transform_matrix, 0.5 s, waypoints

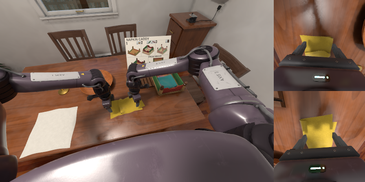R 452 -68 53, 0 0 -100, -98 -19 0, 90. L 446 115 60, 0 0 -100, 100 -1 0, 90. Base. Head -12 56. Camera 126 -14 670, 54 -12 -83, -21 -98 0
right matrix: 0.192 -0.981 0.001 0.452 -0.981 -0.192 0.002 -0.068 -0.002 -0.001 -1.000 0.053; gripper: 0.090
left matrix: 0.005 1.000 0.001 0.446 1.000 -0.005 0.003 0.115 0.003 0.001 -1.000 0.060; gripper: 0.090
base: 0.000 0.000 0.000
head: -0.208 0.976

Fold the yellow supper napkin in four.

right matrix: 0.073 -0.997 0.000 0.452 -0.997 -0.073 0.002 -0.080 -0.002 0.000 -1.000 0.030
left matrix: 0.006 1.000 0.001 0.448 1.000 -0.006 0.003 0.103 0.003 0.001 -1.000 0.032
